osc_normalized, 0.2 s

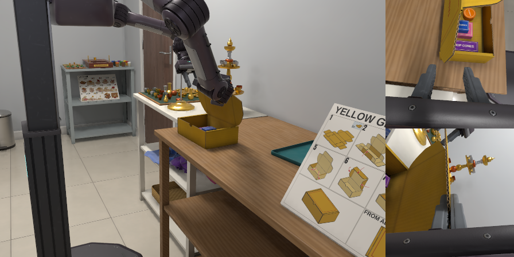R 528 -100 221, 48 87 -13, 24 1 97, 2. L 557 169 194, 2 -64 -77, -100 -4 0, 40. Base. Camera -169 -1249 456, 44 85 -28, 89 -45 2

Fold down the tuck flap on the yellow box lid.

[0.001, -0.003, -0.029, 0.020, -0.223, 0.005, 1.00, 0.000, 0.000, 0.000, 0.000, 0.000, 0.000, 0.27, 0.000, 0.000, 0.000]
